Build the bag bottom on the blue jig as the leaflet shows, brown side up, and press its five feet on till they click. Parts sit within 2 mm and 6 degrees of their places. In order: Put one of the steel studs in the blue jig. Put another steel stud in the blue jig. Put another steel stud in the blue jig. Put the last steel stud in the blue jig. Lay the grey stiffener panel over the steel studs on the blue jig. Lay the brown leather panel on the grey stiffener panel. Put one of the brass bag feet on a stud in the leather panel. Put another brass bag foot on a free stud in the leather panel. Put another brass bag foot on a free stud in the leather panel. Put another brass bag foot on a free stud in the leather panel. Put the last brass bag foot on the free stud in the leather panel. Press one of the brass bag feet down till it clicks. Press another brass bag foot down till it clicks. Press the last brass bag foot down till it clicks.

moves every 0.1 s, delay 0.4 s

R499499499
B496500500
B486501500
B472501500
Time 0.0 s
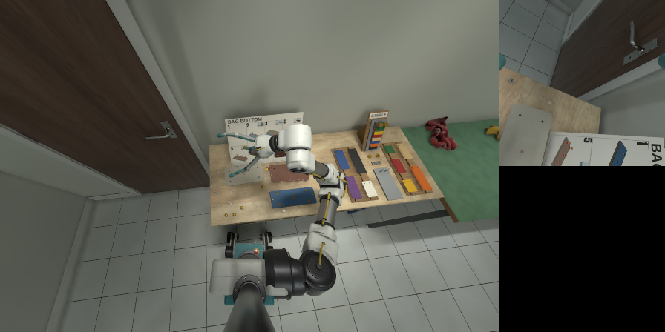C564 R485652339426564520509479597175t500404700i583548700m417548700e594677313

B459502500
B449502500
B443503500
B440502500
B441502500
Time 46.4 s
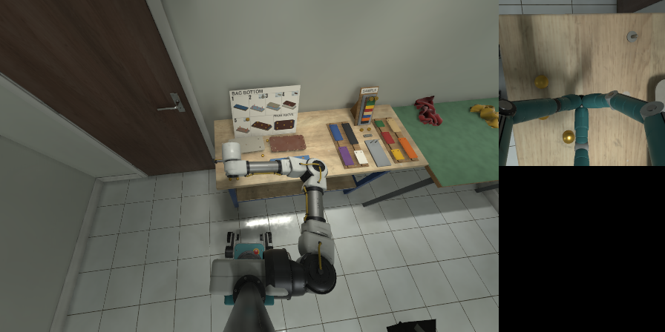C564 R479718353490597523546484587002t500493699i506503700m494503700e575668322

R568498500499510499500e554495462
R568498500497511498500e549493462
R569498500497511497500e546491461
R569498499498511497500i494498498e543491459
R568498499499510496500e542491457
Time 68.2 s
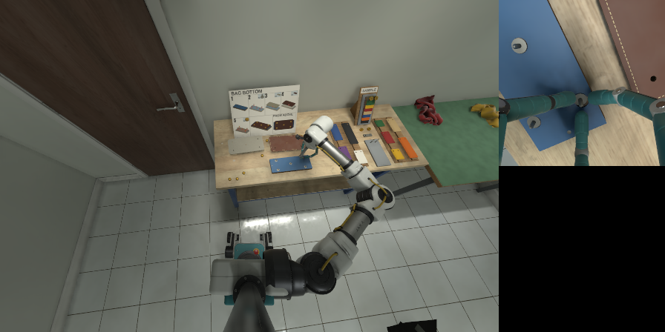C564 R585725375500600501576500565016t500486700i513507700m488507700e623662291

hold
Rt500506500i495498500m504498500
hold
Rt500506500i496498500m504498500
Rt500506500i496497500m504497500
Rt500506500i496497500m504497500
Rt500501500i495497500m501500500
Rt500504497i495497497m506497497
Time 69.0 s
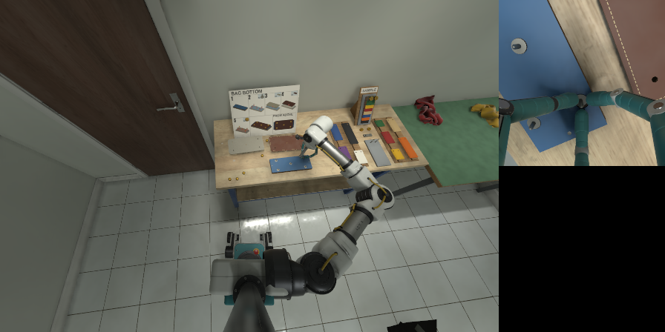C564 R585726375500600500576500565008t500491700i509506700m491505700e623662291

Rt500505497i494497497
Ri496497497
R500499499i495497498
R501499499t500504499
R502499499
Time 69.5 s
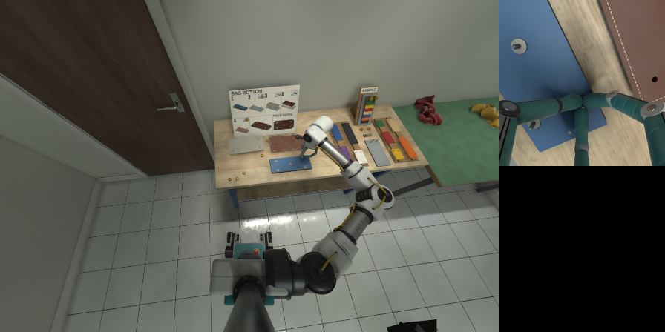C564 R585726375500600500576500565002t500494700i506504700m492504700e623662291

hold
R500499499
R499500499
R497500499
Re499497502
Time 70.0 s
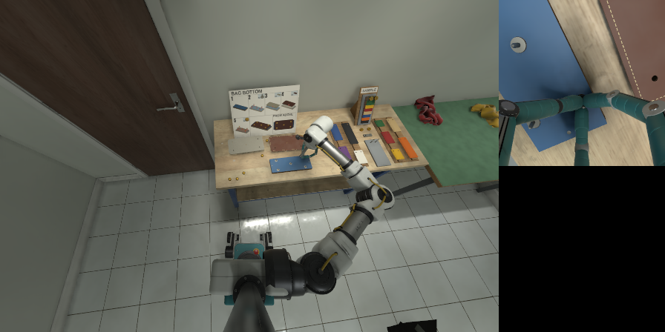C564 R585726376500600501576500565001t500495699i507504699m493504699e623662291

hold
hold
hold
hold
Rt500503499i496498498m504498499
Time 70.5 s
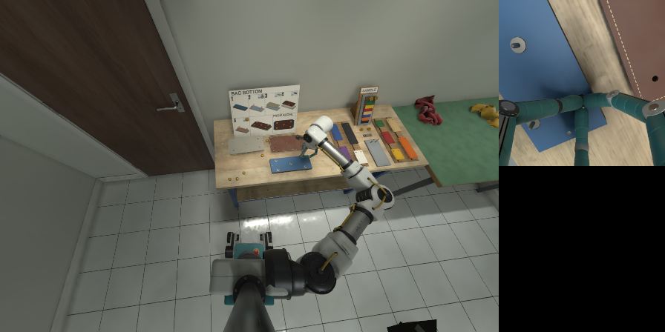C564 R585726376500600500576500565001t500495699i507504699m493504699e623662291

Rt500501500i498499500m501499500
Rt500499500i501500500m499500500
Rt500499500i501501500m499501500
Rt500498500i502501500m498501500
Rt500498500i502501500m498502500
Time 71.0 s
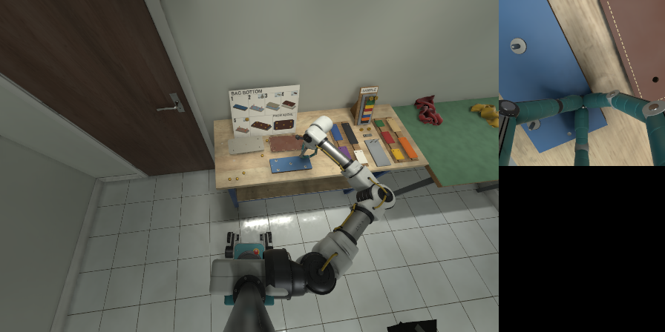C564 R585726376500600500576500565002t500495699i507504699m493504699e623661291

Rt500493500i505503500m495503500
Ri504502500m497502500
hold
hold
hold
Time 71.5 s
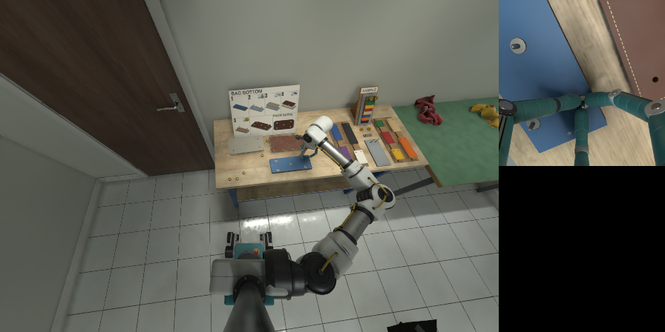C564 R585726376500600500576500565007t500492700i509505700m491505700e623661291

R499497499
R499495499501500500500
R499492498503500499500
R498490497506500498500
R498488495510500497500
R498487493514500497500
R497485490517500496500
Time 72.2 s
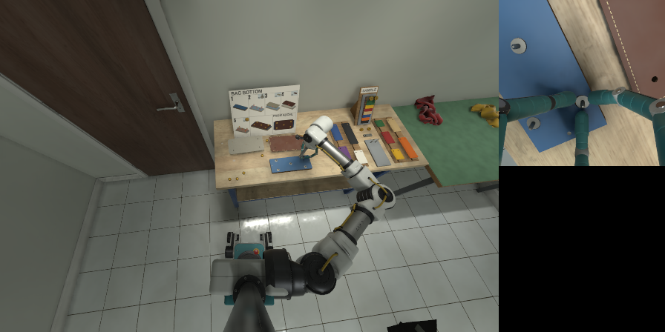C564 R585726375500600501576499565016t500486700i513507700m488507700e623661291

R497484488519500496500
R496484486519500495500
R495485485518500496500
R495486486515500497500
R496489488512500497500
